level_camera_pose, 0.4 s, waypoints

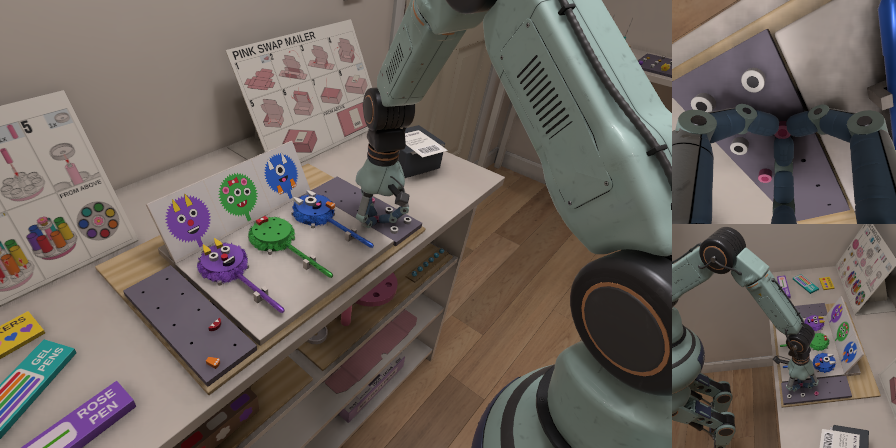R 106 585 752, 0 100 -1, -99 0 15, 10, tips 0 -14 132, 10 6 132, -12 7 132. Base. Camera 606, 3 62 78, 100 -4 0
R527646438500600499401500515010t500500500i500500500m500500500 B500500500

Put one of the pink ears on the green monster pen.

R526638438500600499401501516000t500504498i493497496m506496496
